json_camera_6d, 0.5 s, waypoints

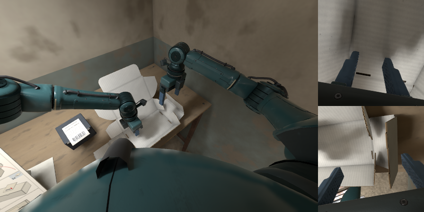R 49 -41 595, -10 69 72, 71 -46 54, 98. L -122 117 626, -1 62 78, 62 61 -49, 41. Base. Camera 589, 0 -62 -78
{"right": {"position": [0.049, -0.041, 0.595], "rotation": [-0.701, -0.563, 0.438, 0.706, -0.459, 0.540], "gripper": 0.098}, "left": {"position": [-0.122, 0.117, 0.626], "rotation": [0.783, -0.484, 0.391, 0.622, 0.615, -0.485], "gripper": 0.041}, "base": [0.000, 0.000, 0.000]}

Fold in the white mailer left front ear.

{"right": {"position": [0.030, -0.022, 0.579], "rotation": [-0.984, -0.149, 0.100, 0.179, -0.750, 0.637], "gripper": 0.072}, "left": {"position": [-0.122, 0.141, 0.508], "rotation": [0.784, -0.487, 0.385, 0.621, 0.622, -0.477], "gripper": 0.059}, "base": [0.000, 0.000, 0.000]}
